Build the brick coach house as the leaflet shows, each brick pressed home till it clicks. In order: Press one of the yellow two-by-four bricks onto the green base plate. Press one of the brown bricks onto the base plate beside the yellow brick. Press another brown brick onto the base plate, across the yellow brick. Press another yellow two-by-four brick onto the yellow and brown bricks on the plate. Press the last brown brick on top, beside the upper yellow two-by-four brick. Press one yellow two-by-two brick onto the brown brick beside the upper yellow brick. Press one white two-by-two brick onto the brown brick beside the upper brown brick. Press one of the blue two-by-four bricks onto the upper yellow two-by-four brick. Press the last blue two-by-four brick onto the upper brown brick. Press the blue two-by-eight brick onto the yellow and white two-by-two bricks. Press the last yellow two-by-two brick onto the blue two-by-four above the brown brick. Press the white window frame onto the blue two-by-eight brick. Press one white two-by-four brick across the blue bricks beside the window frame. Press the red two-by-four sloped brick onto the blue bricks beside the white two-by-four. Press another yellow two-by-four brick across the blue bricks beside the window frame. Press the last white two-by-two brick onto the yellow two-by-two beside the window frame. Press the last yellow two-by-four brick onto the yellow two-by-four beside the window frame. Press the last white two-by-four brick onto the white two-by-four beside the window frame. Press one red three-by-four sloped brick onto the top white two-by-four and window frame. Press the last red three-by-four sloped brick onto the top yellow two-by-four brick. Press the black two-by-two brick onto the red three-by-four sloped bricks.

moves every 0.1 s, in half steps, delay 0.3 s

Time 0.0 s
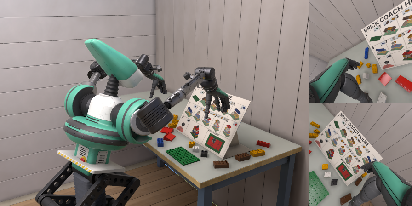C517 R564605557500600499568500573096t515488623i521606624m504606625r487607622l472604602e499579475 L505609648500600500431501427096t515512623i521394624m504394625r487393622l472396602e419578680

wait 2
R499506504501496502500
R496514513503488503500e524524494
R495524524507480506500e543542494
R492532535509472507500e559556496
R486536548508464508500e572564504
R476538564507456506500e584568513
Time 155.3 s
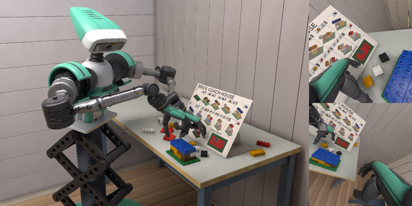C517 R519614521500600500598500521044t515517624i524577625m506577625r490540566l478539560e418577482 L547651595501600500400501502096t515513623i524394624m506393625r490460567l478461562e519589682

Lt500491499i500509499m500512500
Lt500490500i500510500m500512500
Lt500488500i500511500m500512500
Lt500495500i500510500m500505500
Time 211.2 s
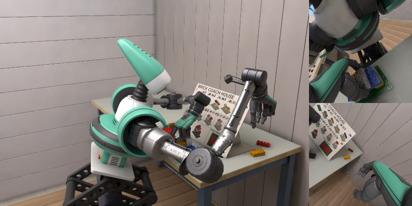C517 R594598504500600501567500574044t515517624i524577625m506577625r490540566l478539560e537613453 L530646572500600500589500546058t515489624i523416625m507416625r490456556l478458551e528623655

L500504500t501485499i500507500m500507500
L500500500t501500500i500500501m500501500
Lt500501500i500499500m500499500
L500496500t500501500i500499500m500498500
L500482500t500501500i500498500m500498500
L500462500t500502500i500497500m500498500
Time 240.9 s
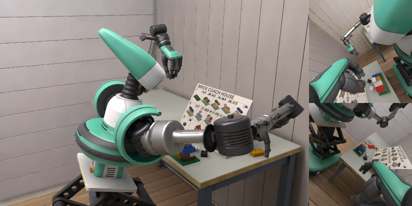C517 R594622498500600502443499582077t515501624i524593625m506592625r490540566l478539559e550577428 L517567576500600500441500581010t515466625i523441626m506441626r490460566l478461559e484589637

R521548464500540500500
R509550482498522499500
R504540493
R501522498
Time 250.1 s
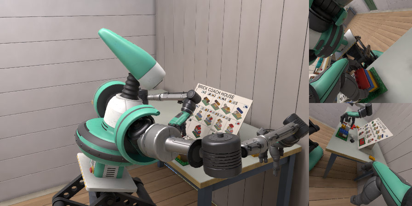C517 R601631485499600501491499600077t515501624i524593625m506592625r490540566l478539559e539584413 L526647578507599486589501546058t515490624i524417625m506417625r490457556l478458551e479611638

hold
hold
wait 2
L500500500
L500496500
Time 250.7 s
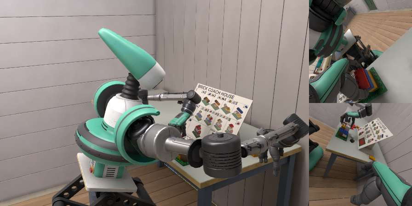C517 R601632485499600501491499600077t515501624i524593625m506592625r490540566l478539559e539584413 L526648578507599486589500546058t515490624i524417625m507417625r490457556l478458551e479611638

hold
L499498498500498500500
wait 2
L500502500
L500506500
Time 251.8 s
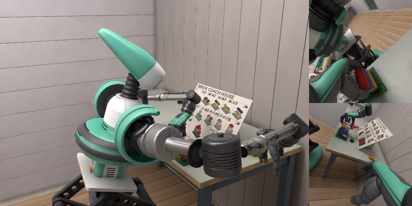C517 R601631485499600501491499600077t515501624i524593625m506592625r490540566l478539559e539584413 L526648577508599486588500547058t515490624i524417625m507417625r490457556l478458551e479611638

L500506500
L500510500
L500514500
L500518500
L500520500
L500522500t502470495
L500522500i499515498m500513498
Lt502470495
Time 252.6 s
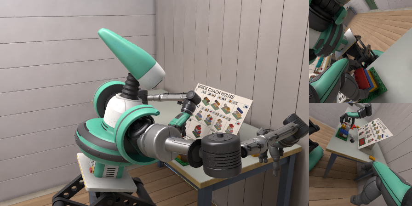C517 R601631485499600501491499600077t515501624i524593625m506592625r490540566l478539559e539584413 L526648577508599485588500547057t515490624i524418625m507418625r490457556l478458551e479612638

hold
Lt503469495
hold
hold
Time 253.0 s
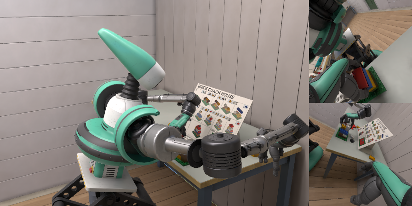C517 R601632485499600501491499600077t515501624i524593625m506592625r490540566l478539559e539584414 L526650577508599486588500547058t515490624i524418625m507418625r490457556l478458551e478612638

Lt503468494m499514497
L500500500
hold
hold
Li498516498
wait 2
Lt503467494
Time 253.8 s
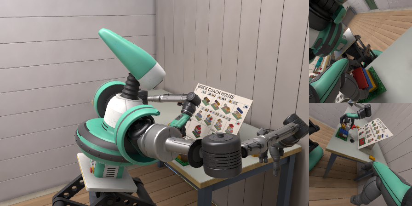C517 R601631485499600501491499600077t515501624i524593625m506592625r490540566l478539559e539584413 L526650577508599486588500547058t515490624i524418625m506418625r490457556l478458551e478612638

Lt502475497i499512499m500511498
L500500500t501492500i500504500m500504500
Lt500501500i500499500m500499500
L502498501t500501500i500499500m500499500
L502494501t500501500i500498500m500498500
L500478500t500502500i500498500m500498500
L498458499t500506500i500494500m500494500r500501501l500501501
L498436499t500507500i500492500m500492500r500501502
L500424500i500494500m500494500r500502506l501502505
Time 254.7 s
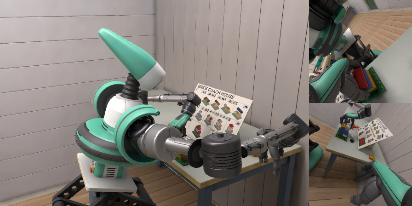C517 R601632485499600501491499600077t515501624i524593625m506592625r490540566l478539559e539584413 L526650577507599486588500547062t515493624i523416625m506416625r490457556l478458551e479612638

L500432500t500502500r500501504l501501503
L500452500l501501506
L500476500r500500502
Ll500501504
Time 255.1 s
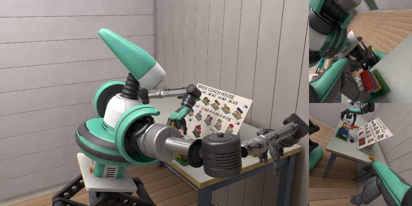C517 R601631485499600501491499600077t515501624i524593625m506592625r490540566l478539559e539584413 L526638577508599486588500547076t515499624i523408625m506408625r490459558l478459553e480609638

Lr500500502l500500502
Lt500499500r500500502l500500501
L498500499r500500502
Lr500500502
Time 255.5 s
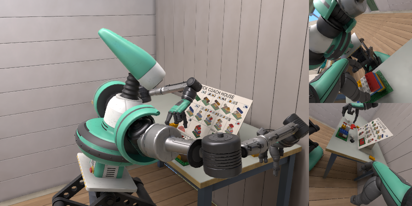C517 R601632485499600501491499600077t515501624i524593625m506592625r490540566l478539559e539584413 L526632578507599486588500547077t515500624i523408625m506408625r490459562l478461559e482607638

Lr500500502
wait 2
L500506500504500501500t500494500i501506500m500506500e502488501
L500512500509502505500t500489500i501512500m500511500e509484498
L500518500515502506500t500488500i500513500m500512500e514484496
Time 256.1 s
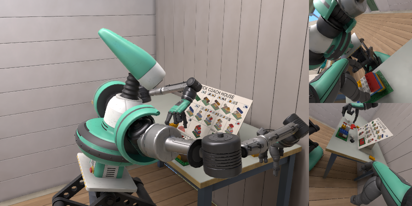C517 R601632485499600501491499600077t515501624i524593625m506592625r490540566l478539559e539584413 L526632577507599486588500547076t515499624i523408625m506408625r490459566l478461559e482607638

L500520500517502507500t500489500i500512500m500512500e518490495
L501518502515502506500t500489500i500512500m500512500e516490494
L499516502513502506500t500490500i500512500m500512500e514490496
L500508500507500504500t500491500i500512500m500512500
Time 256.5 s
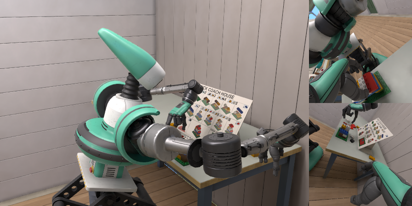C517 R601631485499600501491499600077t515501624i524593625m506592625r490540566l478539559e539584414 L526635578504600493589500546054t515488624i524420625m506419625r490459566l478461559e483605638

Lt500490500i500512500m500512500
Lt500490500i500505500m500505500
Lt500491500i500504500m500505500
Lt501492498i499505499m500506498r500500499
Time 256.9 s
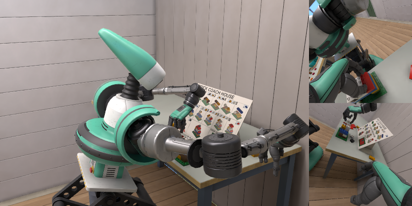C517 R601632485499600501491499600077t515501624i524593625m506592625r490540566l478539559e539584413 L526637578501600500589499545028t515476624i524434625m506434625r490459566l478461559e486603637

Lt500499500i500502500m500502500r500501500
Lt500495499i500502499m500502499
L500502500t500501501i500499501m500498501r500500501
L500506500t500496499i500502499m500502499r500499500
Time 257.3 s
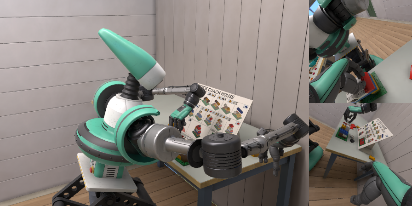C517 R601632485499600501491499600077t515501624i524593625m506592625r490540566l478539559e539584413 L526637578501600500589500545009t515465624i523442625m506442625r490459565l478461559e486603637

L500510500t500502501i500499501m500499501e500496500
L498512499i500499500e500492500
L498512499e498490501
L498512499e500492500
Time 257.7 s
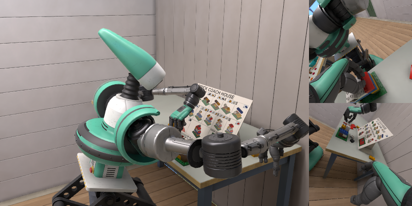C517 R601632485499600501491499600077t515501624i524593625m506592625r490540566l478539559e539584413 L526638578501600500589500545007t515464624i524443625m506442625r490460566l478461559e486603637

L500512500
L502516501
L501518502502500501500
L503522503m500496503
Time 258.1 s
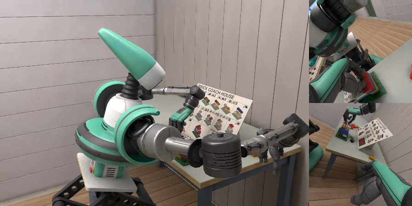C517 R601631485499600501491499600077t515501624i524593625m506592625r490540566l478539559e539584414 L526640578501600500589500545010t515466625i524441625m506442624r490459566l478461559e485602637

L503524503t500499499
L503528503m500495504
L503530503t499499499m500494505
L503534503m500492505
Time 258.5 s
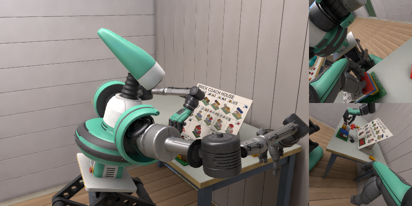C517 R601631485499600501491499600077t515501624i524593625m506592625r490540566l478539559e539584414 L526641578501600500589499545009t515466625i524441625m506444622r490459566l478461559e485602637

L503538503t500494499i500502499m500495503
L504502501499500502500t501489498i499505499m500498503r500500497l501500498
Lt502484496i499507498m500501502
Lt501486495m500502501r500500497l501500497
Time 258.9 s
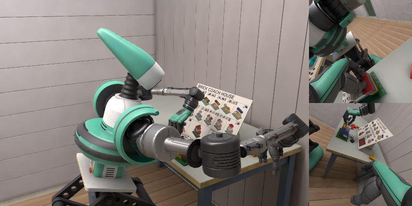C517 R601631485500600501491499600077t515501624i524593625m506592625r490540566l478539559e539584414 L526642578502600500589499545010t515467624i524441625m506444621r490459566l478461559e485602637

L500504500502500501500m500503500r500500497
R498498499 Ll500500498
Lr500500497l500500498
R501498502 L500500500t499514504i501492501m501490504r500500502l500500502
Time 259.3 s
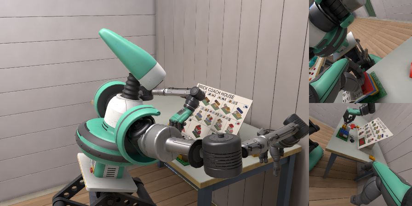C517 R601632485499600501491499600077t515501624i524593625m506592625r490540566l478539559e539584414 L526642578501600499589500545000t516454621i523445624m506445621r490459563l479460557e485603637

R509484507500496500500 L500490500t499520503i501487501m501482504
R517464513500490500500 L500476500t499524503i500482501m501474504r500500503
R529442523500486500500 L500454500t499523501i500482500m500475501r500500502l500500502e504472499
R532424528500484500500 L505438495500496500500t500520500i500482500m500483499r500500502l500500502e509454496
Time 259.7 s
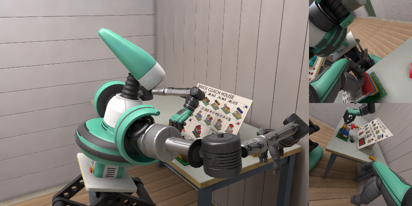C517 R601631485499600501491499600077t515501624i524593625m506592625r490540566l478539559e539584414 L526641578501600500589499545002t516460622i524442624m506444622r490460562l479461556e485602637

R525402522 L528438483500480500500t500519500i500482500m500487499r500500502e519456491
R511388512 L553450467498462499500t500518500i500482500m500487500e529472485
R491382493500510500500 L576468453497448497500t500517500i500482500m500485500e537486479
R474384480500516500500 L586482445495440495500t500514499i500489500m500487500e538492477
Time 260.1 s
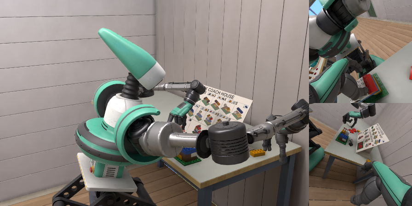C517 R607619490499600501481498598077t515501624i524593625m506592625r490540566l478539559e545579420 L527632578501600500589499547056t515487624i524419625m506415625r490460565l479461559e486597637

R470390475500518500500 L593492443495436495500e536498477
R475398478500512500500 L594496441498436493500i500497500e536504475
R485412485e500482508 L595498444498436493500e534504474
R492432492e506484516 L594498446498434493500e530498475
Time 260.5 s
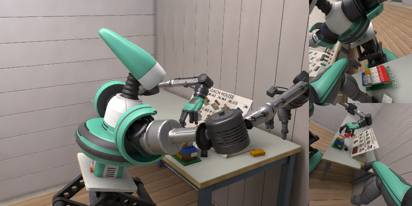C517 R604596488499600502488498599077t515501624i524593625m506592625r490540566l478539559e544572423 L542626568503600499566499575094t515508624i524399625m507398625r490460566l479461559e493593633

R497458495 L596496448496434491500e527490477
R497474497500498500500 L595496450498434491500e528486475
L596494454499432489500e526482474
L597492459501432490500e527478470
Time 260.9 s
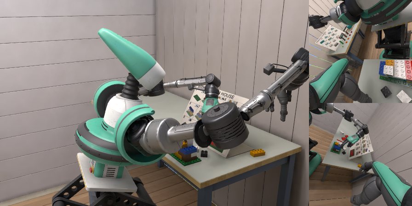C517 R601580485499600502491498600077t515501624i524593625m506592625r490540566l478539559e543568423 L561625557506600499528499596096t515510623i524396625m507396625r490460566l479461559e500593627

L598490463501432490500e529472464
L598490470503432490500e530466459
L598488478503430490500
L596490485505428491500
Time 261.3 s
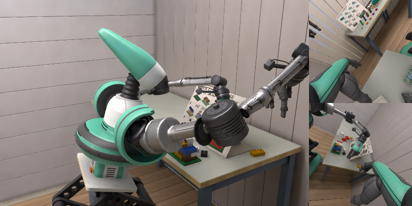C517 R601578485500600502490498600077t515501624i524593625m506592625r490540566l478539559e543567424 L580624548511599504483498598096t515510623i524396625m507396625r490460566l479461559e506589622

L591492495505428489500
L586500506507426490500
L576510519509424490500e523468442
L565522533508424492500e523472440
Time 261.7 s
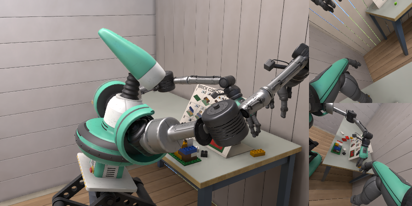C517 R601578485500600501490498600077t515501624i524593625m506592625r490540566l478539559e543567424 L599622544512599512439498579096t515510623i524396625m507396625r490460566l479461559e513583612

L555532547508426494500
L546542559510426494500
L537554567509428496500
L531564567511430497500
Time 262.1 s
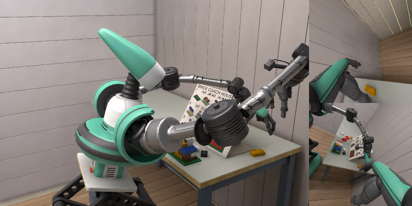C517 R601578485500600502490498600077t515501624i524593625m506592625r490540566l478539559e543567424 L613624549508597522408499540096t515510623i524396625m507396625r490460566l479461559e518576600

L524574563509438498500e524554453
L519578551508450500500e521574454
L512580539506466500500e516578467
L506570524504478499500e511566474
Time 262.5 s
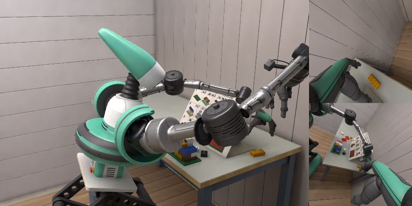C517 R601578485500600501490498600077t515501624i524593625m506592625r490540566l478539559e543567424 L620635562498596529400500492096t515510623i524396625m507396625r490460566l479461559e522579590

L503550513e505546489
L501532504502496501500e500528492
hold
hold
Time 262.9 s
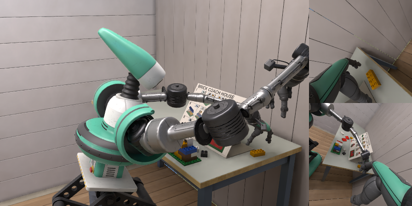C517 R601578485500600502490498600077t515501624i524593625m506592625r490540566l478539559e543566424 L623649569491595530404501471096t515510623i524396625m507396625r490460566l479461559e525593583

hold
L498500499
hold
hold
hold
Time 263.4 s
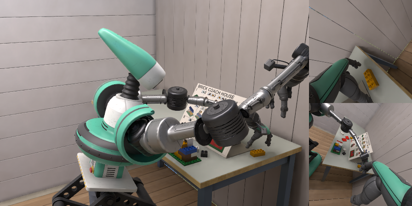C517 R601578485500600502491498600077t515501624i524593625m506592625r490540566l478539559e543567424 L623652569491595531405501470096t515510623i524396625m507396625r490460566l479461559e525596582

L502516501t500493501i500504500m500504500
L506532500t500488501i500509500m500510500e498530485
L504544499t500486501i500512500m500513500
L502540499t500488500i500512500m500513500
L500526500t500489500i500512500m500512500
